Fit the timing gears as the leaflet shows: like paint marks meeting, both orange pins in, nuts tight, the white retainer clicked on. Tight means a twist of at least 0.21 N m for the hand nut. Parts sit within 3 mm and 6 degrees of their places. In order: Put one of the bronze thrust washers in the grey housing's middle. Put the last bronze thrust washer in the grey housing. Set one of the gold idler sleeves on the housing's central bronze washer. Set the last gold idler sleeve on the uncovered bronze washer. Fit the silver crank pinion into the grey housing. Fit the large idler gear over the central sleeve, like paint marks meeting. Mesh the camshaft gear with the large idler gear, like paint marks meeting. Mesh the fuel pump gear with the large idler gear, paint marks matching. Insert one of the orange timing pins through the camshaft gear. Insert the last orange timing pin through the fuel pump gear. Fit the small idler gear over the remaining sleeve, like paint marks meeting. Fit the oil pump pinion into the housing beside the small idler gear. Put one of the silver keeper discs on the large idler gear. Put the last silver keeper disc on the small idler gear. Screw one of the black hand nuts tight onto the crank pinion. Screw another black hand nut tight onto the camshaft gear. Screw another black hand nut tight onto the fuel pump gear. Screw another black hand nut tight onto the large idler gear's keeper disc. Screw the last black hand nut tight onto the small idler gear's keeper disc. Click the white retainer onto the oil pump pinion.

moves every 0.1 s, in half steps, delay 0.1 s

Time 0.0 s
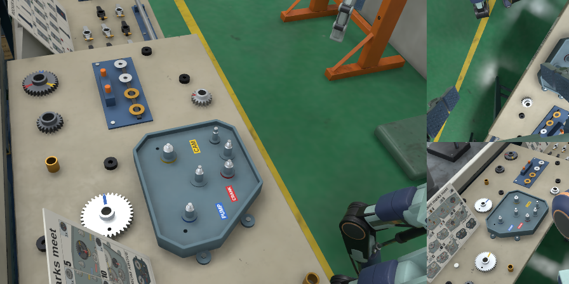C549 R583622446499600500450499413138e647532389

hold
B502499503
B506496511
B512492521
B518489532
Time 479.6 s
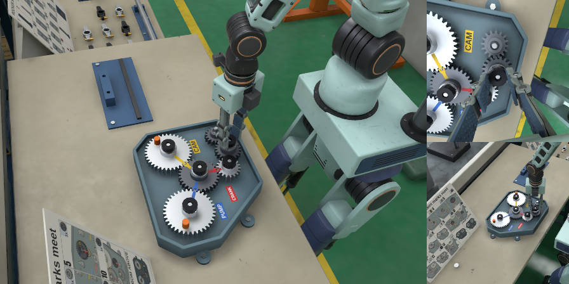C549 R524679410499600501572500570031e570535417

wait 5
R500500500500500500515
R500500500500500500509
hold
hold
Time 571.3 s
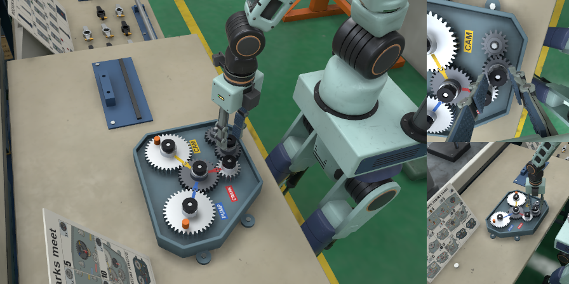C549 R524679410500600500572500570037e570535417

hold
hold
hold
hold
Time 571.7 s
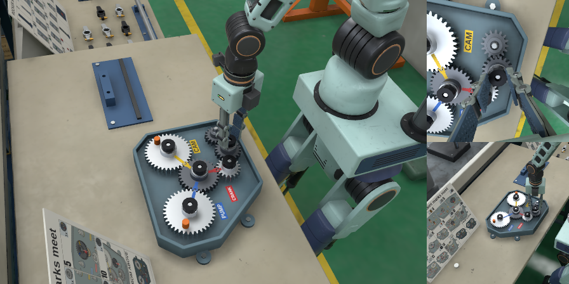C549 R524679410500600500572500570031e570535417

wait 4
R500498500500500500515
R500498500500500500509
hold
hold
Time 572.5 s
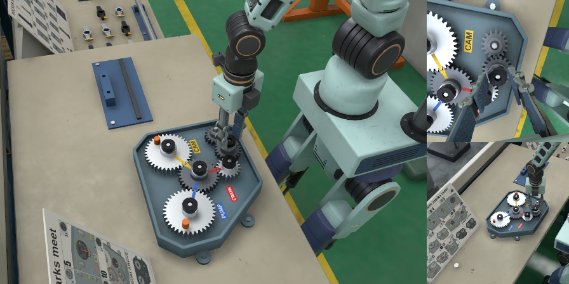C549 R524679410500600500572500570041e570535417

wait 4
R500502500500500500478
hold
R500500500
hold
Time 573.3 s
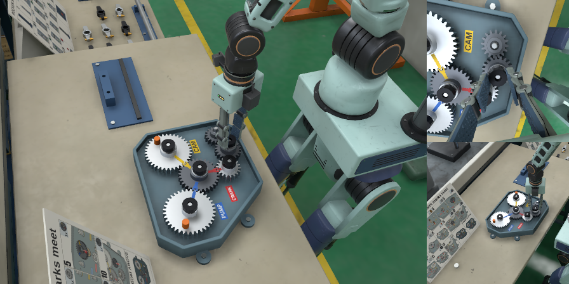C549 R524679410500600500572500570032e570535417

hold
hold
hold
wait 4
R500498500500500500515
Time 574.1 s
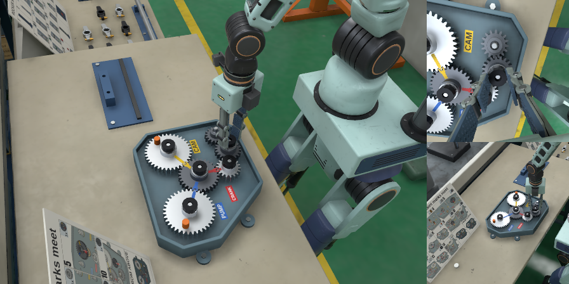C549 R524679410500600500572500570031e570535417

R500498500500500500509
hold
hold
hold
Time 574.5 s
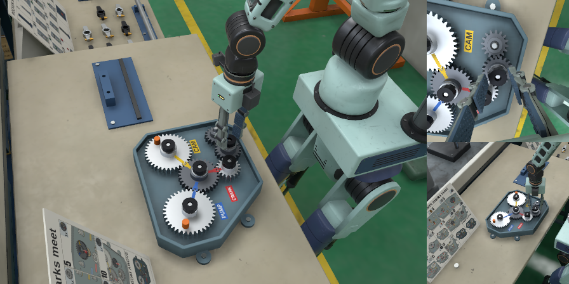C549 R524679410500600500572500570040e570535417

hold
hold
hold
R500500500500500500478
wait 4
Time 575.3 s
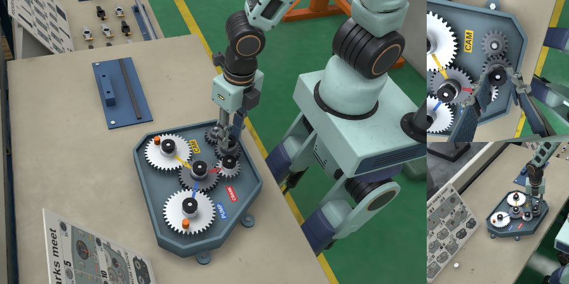C549 R524679410500600500572500570032e570535417

hold
hold
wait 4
R500500500500500500515
R500500500500500500509
